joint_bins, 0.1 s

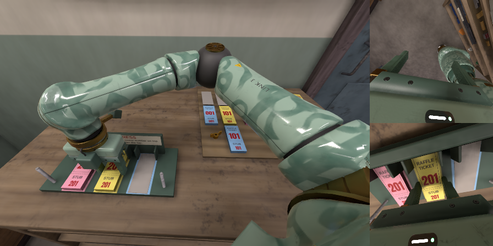R joints 115 15 -97 99 129 -101 154, 483 -13 33, 0 -1 -100, -63 -77 0, 51. L joints -31 76 63 139 148 -137 90, 320 404 58, 0 0 -100, 0 -100 0, 110. Torso joints 195. Base. Head -37 41. Camera 200 -50 384, 60 -45 -66, -60 -80 0

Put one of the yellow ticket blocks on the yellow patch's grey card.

128 128 128 128 128 128 128 157 128 128 128 128 128 128 128 255 128 128 128 128 128 128
